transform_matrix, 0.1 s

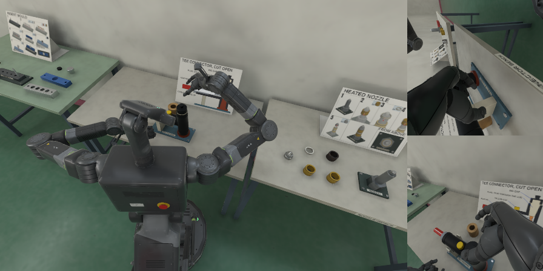R 448 -125 368, 7 72 -69, 100 -9 0, 50, tips 15 2 124, 15 91 125, 7 44 74, -10 40 66, -21 39 60. L 394 96 83, 72 -28 -64, 44 89 11, 28, tips 15 -17 125, 15 -76 126, 6 -44 74, -10 -40 66, -21 -40 59. Base. Camera -331 -190 996, 61 -2 -79, 0 -100 3
right matrix: 0.065 0.996 0.066 0.448 0.691 -0.092 0.717 -0.125 0.720 -0.001 -0.694 0.368; gripper: 0.050; thumb: 0.015 0.002 0.124; index: 0.015 0.091 0.125; middle: 0.007 0.044 0.074; ring: -0.010 0.040 0.066; little: -0.021 0.039 0.060
left matrix: -0.534 0.440 0.722 0.394 0.362 0.891 -0.275 0.096 -0.764 0.114 -0.635 0.083; gripper: 0.028; thumb: 0.015 -0.017 0.125; index: 0.015 -0.076 0.126; middle: 0.006 -0.044 0.074; ring: -0.010 -0.040 0.066; little: -0.021 -0.040 0.059
base: 0.000 0.000 0.000

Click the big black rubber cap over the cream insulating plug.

right index: 0.015 0.092 0.125; little: -0.021 0.039 0.059
left matrix: -0.460 0.531 0.711 0.419 0.503 0.816 -0.285 0.113 -0.732 0.226 -0.643 0.089; thumb: 0.016 -0.017 0.125
